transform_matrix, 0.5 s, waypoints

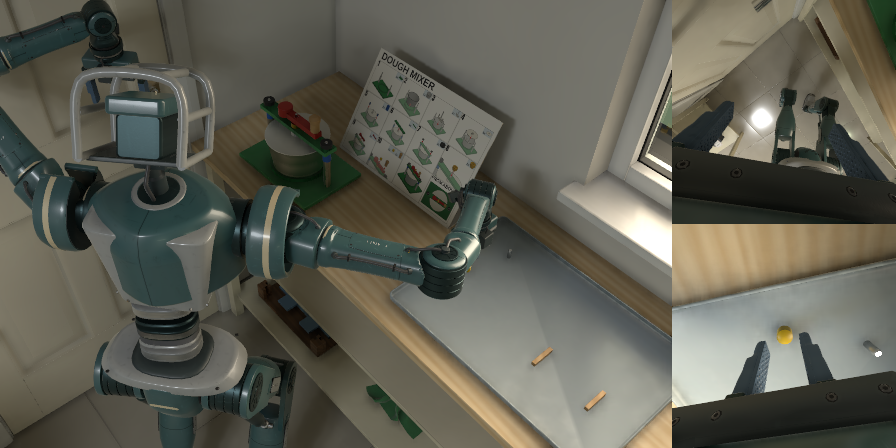R 294 -603 867, 0 0 -100, 78 -62 0, 35. L 357 218 1177, 0 0 -100, 0 -100 0, 110. Base. Camera -893 -510 2203, 68 13 -73, 18 -98 -1
right matrix: 0.623 0.782 -0.001 0.294 0.782 -0.623 -0.003 -0.603 -0.003 0.001 -1.000 0.867; gripper: 0.035
left matrix: 1.000 0.000 0.000 0.357 0.000 -1.000 0.000 0.218 0.000 0.000 -1.000 1.177; gripper: 0.110
base: 0.000 0.000 0.000

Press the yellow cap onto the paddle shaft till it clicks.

right matrix: 0.623 0.782 0.008 0.295 0.782 -0.623 -0.011 -0.602 -0.004 0.013 -1.000 0.840
